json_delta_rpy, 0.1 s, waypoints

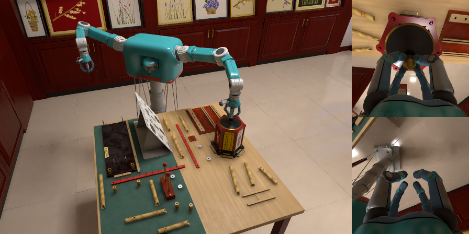R 315 -402 334, 0 0 -100, -66 -75 0, 21, tips 0 -17 123, 17 0 123, 0 17 123, -17 0 123. L 381 717 256, 0 0 -100, 0 -100 0, 20, tips 0 16 122, 19 0 122, 0 -18 122, -15 0 123. Base. Camera 1672 900 1178, -74 -32 -59, -39 92 -2

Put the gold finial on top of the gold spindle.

{"right": {"position": {"x": 0.4, "y": -0.1, "z": -0.1}, "rotation": {"roll": 0.1, "pitch": 0.5, "yaw": 0.4}, "grip": 0.18, "thumb": {"thumb_x": 0.0, "thumb_y": 0.1, "thumb_z": 0.0}, "index": {"index_x": 0.3, "index_y": 0.0, "index_z": -0.6}, "middle": {"middle_x": 0.0, "middle_y": -0.1, "middle_z": 0.0}, "ring": {"ring_x": -0.1, "ring_y": 0.0, "ring_z": 0.0}}, "left": {"position": {"x": -0.5, "y": -0.3, "z": -1.3}, "rotation": {"roll": -0.1, "pitch": 0.2, "yaw": -39.2}, "grip": 0.05, "thumb": {"thumb_x": -1.0, "thumb_y": -12.0, "thumb_z": -6.0}, "index": {"index_x": -15.0, "index_y": -1.0, "index_z": -7.0}, "middle": {"middle_x": -3.5, "middle_y": 18.5, "middle_z": -9.5}, "ring": {"ring_x": 14.5, "ring_y": -1.0, "ring_z": -7.0}}}
